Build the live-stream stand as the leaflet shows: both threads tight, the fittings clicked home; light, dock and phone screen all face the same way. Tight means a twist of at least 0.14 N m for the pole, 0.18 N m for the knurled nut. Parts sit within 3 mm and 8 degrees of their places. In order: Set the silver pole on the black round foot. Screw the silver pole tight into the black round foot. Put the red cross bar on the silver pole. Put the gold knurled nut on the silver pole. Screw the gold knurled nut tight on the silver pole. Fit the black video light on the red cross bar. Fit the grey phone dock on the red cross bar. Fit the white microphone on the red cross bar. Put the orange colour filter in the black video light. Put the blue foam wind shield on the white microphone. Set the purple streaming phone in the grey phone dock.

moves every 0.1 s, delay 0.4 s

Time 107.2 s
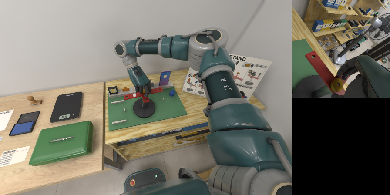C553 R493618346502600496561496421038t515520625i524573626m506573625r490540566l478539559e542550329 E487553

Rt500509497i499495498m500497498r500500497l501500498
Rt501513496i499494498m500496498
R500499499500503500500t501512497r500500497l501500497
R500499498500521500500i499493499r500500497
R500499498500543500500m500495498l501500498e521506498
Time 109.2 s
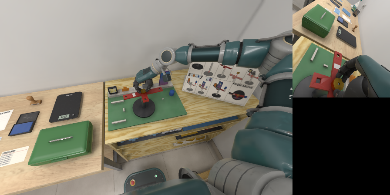C553 R492617346497600500400497504021t514529624i524566625m506565625r490542556l478541551e586542311 E487553

R498500496500521500500e505509500
R498500496500522500500e510522502
R497500496500530500500e509535506
R497500497501541500500e501540512
R498500498501549500500
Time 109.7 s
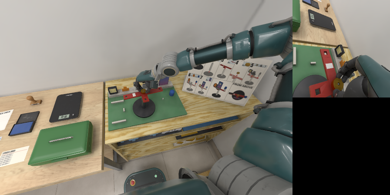C553 R493617346497600501413497549021t515529624i524566625m506564625r490542556l478542551e583529309 E487553

R497500498501554500500
R497499498501556499500
R497499499501557499500e445499526
R497500500500558499500e443497522
R497499500501558499500e447500517
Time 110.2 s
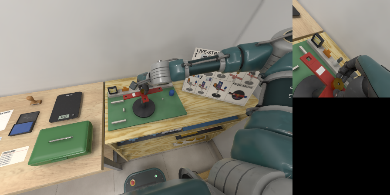C553 R492617346498600502459498591021t515529624i524566626m506564625r490542556l478542551e582543314 E487553

R498499500501557499500t505514496r500501500e449493511
R498499500500557499500e450478504
R498499500500545499500e463480500
R499499500501523499500
hold
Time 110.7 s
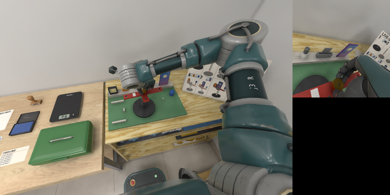C553 R493617346501600501558498582021t514529624i524566625m506564625r490542556l478542551e556544326 E487553

hold
hold
Rt503507498i499496499m500498499
Rt499500500i500499500m500500501
Rt500499500i500501500m500501500
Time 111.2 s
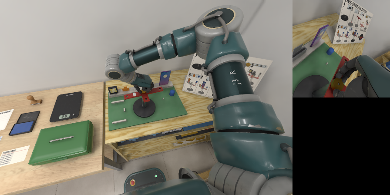C553 R493617346503600500594497533021t515529624i524566626m506564625r490543556l478542551e542538327 E487553

R499499500t500499500i500502500m500502500
R499499500500500500500t501499500i500503500m500503500
Rt501498500i500503500m500503500
Rt501494500i500506500m500507500r500498503l500498503
Rt501493500r500499503l500499503
Rt501496500i500503500m500504500r500498506l501498506
Rr500500504l501500504
